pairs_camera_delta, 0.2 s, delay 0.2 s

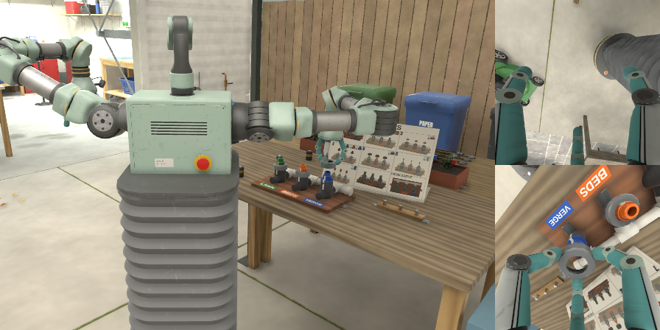R 305 -13 1556, -2 95 32, 40 -29 87, 51, tips 0 -34 146, 28 16 145, -29 17 145. L -577 -165 1477, -2 95 32, 100 1 3, 142, tips 0 82 147, 71 -41 147, -71 -41 147. Base. Camera 644, 2 -95 -32

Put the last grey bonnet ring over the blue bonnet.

R: position x=-1 y=+32 z=+9 rotation rx=-0.3 ry=+1.9 rz=+0.7 grip=-15 thumb thumb_x=+0 thumb_y=+20 thumb_z=-7 index index_x=-25 index_y=-15 index_z=-11 middle middle_x=+26 middle_y=-17 middle_z=-13 | L: position x=+0 y=+0 z=+1
